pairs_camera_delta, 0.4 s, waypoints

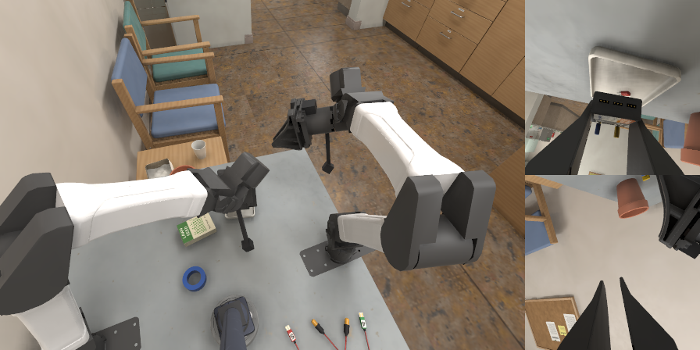R 37 -82 625, -92 7 38, -21 73 -65, 17. L -57 69 686, 2 -11 99, -100 9 3, 39. Camera 638, 0 -61 -79

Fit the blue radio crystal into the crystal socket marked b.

R: position x=+0 y=+1 z=+0 rotation rx=-0.4 ry=-0.2 rz=-0.3 | L: position x=-1 y=+6 z=+6 rotation rx=-0.4 ry=-4.2 rz=+0.6 grip=-10
